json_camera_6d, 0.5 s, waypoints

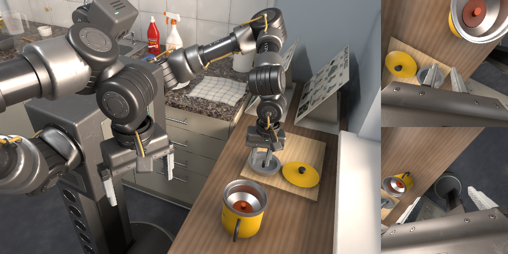R -97 114 564, -1 80 60, -84 32 -44, 110. L 224 109 922, -1 80 60, -99 -10 11, 32. Base. Camera 1629, 1 -80 -60
{"right": {"position": [-0.097, 0.114, 0.564], "rotation": [0.545, 0.506, -0.668, -0.838, 0.324, -0.439], "gripper": 0.110}, "left": {"position": [0.224, 0.109, 0.922], "rotation": [-0.151, 0.590, -0.794, -0.989, -0.100, 0.113], "gripper": 0.032}, "base": [0.000, 0.000, 0.000]}

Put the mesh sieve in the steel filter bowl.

{"right": {"position": [-0.097, 0.114, 0.564], "rotation": [0.545, 0.506, -0.668, -0.838, 0.323, -0.439], "gripper": 0.110}, "left": {"position": [0.275, 0.105, 1.048], "rotation": [-0.150, 0.593, -0.791, -0.989, -0.099, 0.114], "gripper": 0.032}, "base": [0.000, 0.000, 0.000]}
